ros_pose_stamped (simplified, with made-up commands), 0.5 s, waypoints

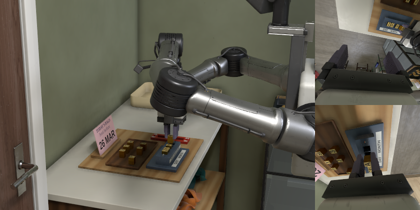R 517 -188 98, 0 0 -100, -100 2 0, 19. L 479 3 297, 0 0 -100, 0 -100 0, 94. Camera 91 1529 815, 25 -91 -32, -96 -27 1
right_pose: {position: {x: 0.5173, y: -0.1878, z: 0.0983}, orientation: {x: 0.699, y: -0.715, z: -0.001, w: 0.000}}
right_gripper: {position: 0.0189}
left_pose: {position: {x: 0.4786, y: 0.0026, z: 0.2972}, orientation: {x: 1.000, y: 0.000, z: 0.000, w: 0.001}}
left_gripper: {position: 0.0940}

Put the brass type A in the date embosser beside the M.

right_pose: {position: {x: 0.5176, y: -0.1877, z: 0.0924}, orientation: {x: 0.699, y: -0.715, z: -0.001, w: 0.001}}
right_gripper: {position: 0.0092}
left_pose: {position: {x: 0.4790, y: 0.0028, z: 0.2973}, orientation: {x: 1.000, y: 0.000, z: 0.000, w: 0.000}}
